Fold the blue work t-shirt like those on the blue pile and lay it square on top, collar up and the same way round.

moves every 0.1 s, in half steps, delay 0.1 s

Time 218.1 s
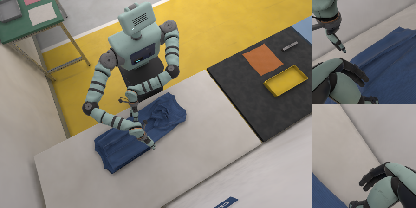C569 R488779288500600500572500431031t513517604i518561605m503560605e403723332 L456779332471594483451500587031t513482605i517439605m503439606e523721391

R541500537495496506500m500502500 L542502541497508499500i500499500
R552502546496496508500t500499500 L552504551497510497500
R558502551496494508500 L559504555497510497500
R561502554494492508500 L565506559497512497500e576494520
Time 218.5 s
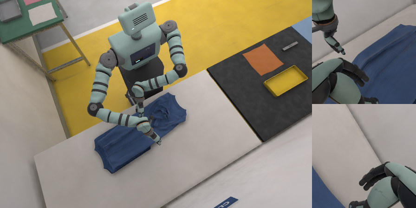C569 R498779296495600497574502433033t513516604i518562605m503562605e410724331 L466780341471594482456503590033t512484605i518438605m503438606e535721392

R562502556495492510500 L566506563497512497500e577492526
R564500557495494510500 L566506563497512497500e577496530
R564502557494494508500 L566506561497512497500e574500535
R564502555494492508500 L566506561497512497500e574500542
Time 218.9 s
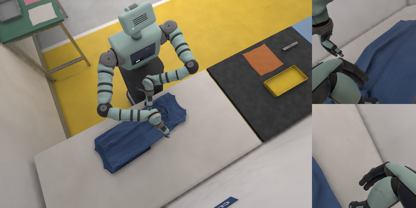C569 R510781306489599494577505437033t513516604i518562605m503563605e423725330 L479781352471594482464507593034t512484605i518438605m503438606e553720398

R564502555495492510500 L566506561497512497500e574498548
R564504557495492510500 L566508563497514497500e574498554
R564504557494492508500 L566508563495514497500e572500561
R564502555494494508500 L566506561495512497500e567496565
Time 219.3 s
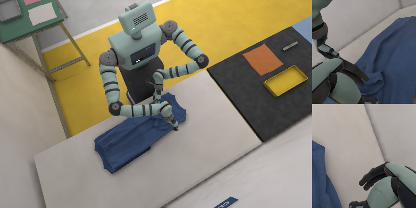C569 R526782319481598488581508442033t513516604i518562605m503563605e440726332 L496784366471594481474511596034t512484605i518438605m503438606e569720408

R562502556495494510500 L564506562497512497500e565492572
R559502555497492509500 L563506560496512495500e560490577
R558502551496492508500 L560506557497510497500e553488580
R551502547495494506500 L552506553497510497500e546486578
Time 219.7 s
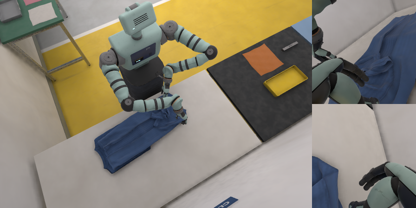C569 R540783330475595484583513446033t513516604i518562605m503563605e457727339 L511785379472594480483515597034t512484605i518438605m503438606e584719424

R540500540495496506500 L541504542497508497500e535486564
R527500527497496503500 L528502529499506498500
R512498513498498501500 L515500514
R501496504
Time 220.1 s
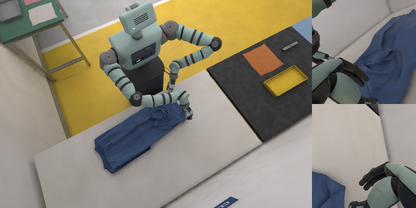C569 R549784338472594481584515448033t513516604i518562605m503563605e468727346 L520787387472594480489517598034t512484605i518438605m503438606e592716438

hold
hold
hold
hold
hold
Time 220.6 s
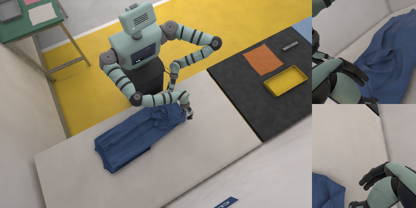C569 R549784338472594481584515448033t513516604i518562605m503563605e469727347 L520787387472594481489517598034t512484605i518438605m503438606e592716439

R496498499 L496498499
hold
hold
hold
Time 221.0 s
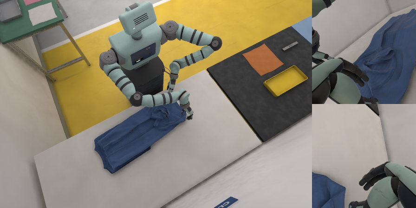C569 R549784338472594481584515448033t513516604i518562605m503563605e469727346 L519787387472594481489517598034t512484605i518438605m503438606e592716439

R497500499503496497500 L497502503
R497504499506490494500 L495506506499502498500
R497512497512484492500 L494514508
R496520495515482489500 L493520511499502498500
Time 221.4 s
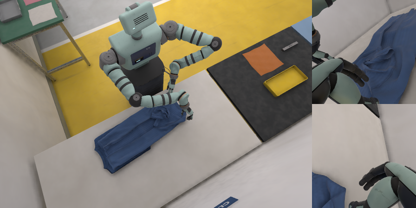C569 R549785337474595482586514451033t513516604i518562605m503563605e467728345 L519788388472594481490517598034t512484605i518438605m503438606e592717439

R498522492515480489500 L492522513501502496500
R498526494517478488500 L493524511
R496528495517480488500 L494526508
R497528497517480488500 L496524508499500498500e496518493
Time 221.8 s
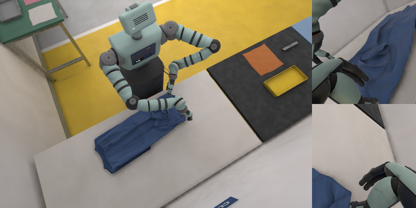C569 R550790336483598489593512464033t513516604i518562605m503563605e461733343 L518792390474595481491517598034t512484605i518438605m503438606e592723439

R497530497515482489500 L497526505499502496500e495516491
R495532497512484490500 L496528501
R496536499508490493500 L496528501
R497538503 L499528503
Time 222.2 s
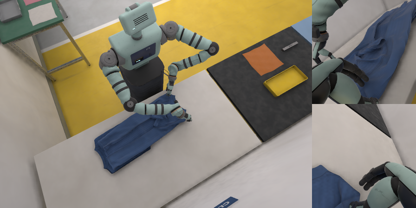C569 R550798336493600500598507481033t513516604i518562605m503563605e457740343 L518800391475595481492518598034t512484605i518438605m503438606e591728438

R497530503 L499522503
R499520503 L498514501
R498508501 L498506501502500499500
L498506501
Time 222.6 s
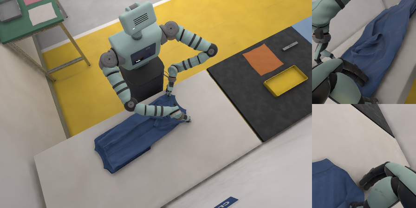C569 R550805336494600502598506483034t512516604i518562605m503563605e457744344 L518804391475595481492518598033t513483604i518438605m503438606e590732438

R497506499
hold
Lt500503500
Rt501502500i500498500m500497500 Lt500499500i500502500m500504499
R496504501t501505500i500496500m500495500 L499504496t500497500i500505500m500506499
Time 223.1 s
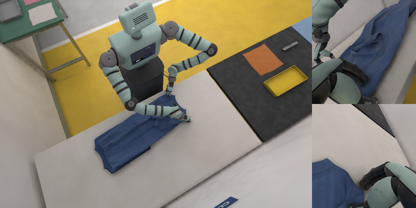C569 R550805336494600502598506483034t512516604i518562605m503563605e458744345 L518805391475595482493517598032t513482604i518438605m503438606e590731438

Rm500495500 Lt500497501m500506500
Ri500496500m500495500 L498504494i500505500m500505500
R496504499t501504500i500496500m500495500 L500504494t499497500i500505500m500505500
Rt501505500i500496500m500495500 Lt499496500i500505500m500505500
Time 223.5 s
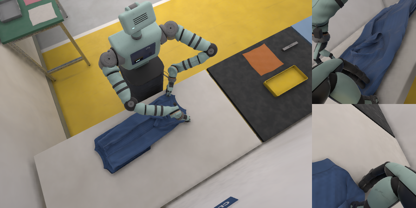C569 R549805336494600502598506483027t512517604i518557605m503557605e458744345 L518805391475595482493517598024t514480604i517443605m503444605e590731438

R496506499i500496500m500495500 L500504494i500505500m500505500
Rt501505500i500496500m500495500 L500504494t499496500i500505500m500505500
R496506499t501500500i500496500m500495500 L501504496t499496500i500505500m500505500
Ri500496500m500495500 L501504497t499496500i500505500m500505500
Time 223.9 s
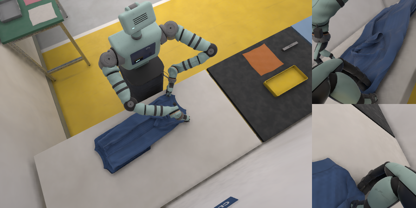C569 R549805336494600502598506483020t512519604i518553605m504551605e457744344 L518805389476595481493517598015t514476604i517449605m503449605e590731437

R496506501i500495500m500494500 L501504497t499496500i500505500m500500501
Ri500495500m500494500 L501504497t499496500i500505500m500499500
R494504502i500495500m500494499 Lt499496500i500506500
Ri500495500m500494500 L501504497t499496500i500506499e496498493
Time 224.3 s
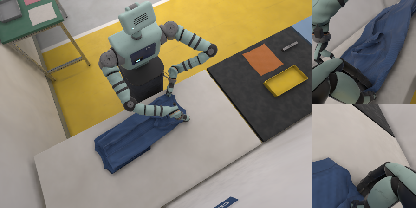C569 R549805336494600502598506483015t512519604i518548605m503545606e457744344 L519805389476595481493518598007t514473604i518454606m504452604e590731437

Ri500495500m500494500 Lt499495500i500506498
R496506499i500494500 Lt499495500i500505498m500498501
Ri500494499 L499504498t499494500
Rt501505499m500497498 Lt499493498m500500501
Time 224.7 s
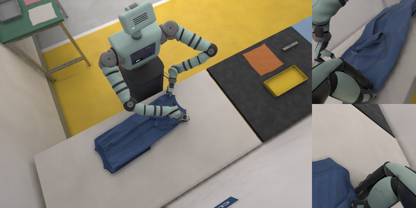C569 R548805336494600501598506483008t512520604i518543606m503539606e456744344 L519805389475595481492517598003t514470605i518458605m504451604e590730437

Rt502518496i499489495m501494496 Lt501481492i498512495m500505499
Rt504528491i498484492m501491494 L499504496t502471486i497519491m500509497
Rt504531488i497483490m501491494 Lt503468483i498522489m500509496
R498504501i497489493
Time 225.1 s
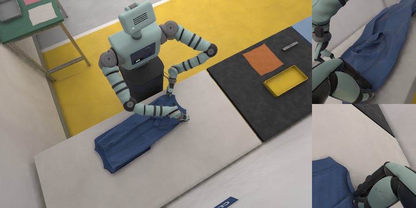C569 R548805336494600502598506483000t512526603i518533602m504537605e456744344 L519805388475595481493517598001t513469605i516457606m504453604e590730436

Rt504527488i498490493 Li498522488
Ri498489493 Lm501505498
Rt505527488
Rt505528488i498488492 Li497523488
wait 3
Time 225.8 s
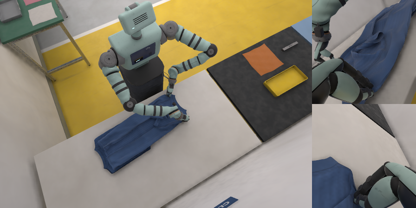C569 R548805336494600501598506483000t511529603i517532601m503538605e456744344 L519805388475595481492517598000t512466604i518457606m504455603e590730436

Rt505527487
R497502499 L499498498
R495494497 L497492497
R492484496 L494482494
R488470495 L489468491t504472486i497521489
R486460494t505527487 L485460492t503480491i498516492m499503499
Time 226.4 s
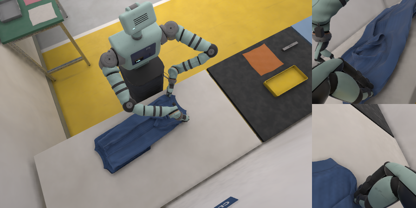C569 R547803335494600502598506483000t511529603i517532602m503538605e455744343 L518803387475595482492517598000t512466604i518458606m504455603e589730436

R484458495498500501500 L485460492t502486495i498511495m499501500e495474483
R486464496 L487464492e495474483
R491472497e493480490 L489472493499498498500e496482487
R495482497 L492482496i500513495e497490490
